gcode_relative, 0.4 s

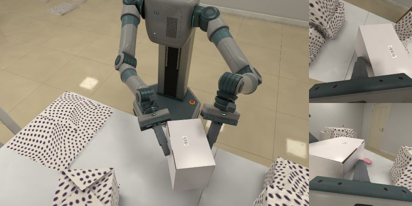R 873 305 172, 70 67 -25, 67 -74 -6, 0. L 801 443 179, 52 -4 -85, 36 -90 26, 0. Camera 1332 447 915, -65 -27 -71, -40 92 1

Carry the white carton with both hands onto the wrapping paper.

T1 G91 G1 X-1.0 Y-14.9 Z0.1 A0.1 B-0.2 C-0.7 S0.0
T2 G91 G1 X1.0 Y-13.1 Z-0.2 A-0.1 B0.2 C-0.9 S0.4
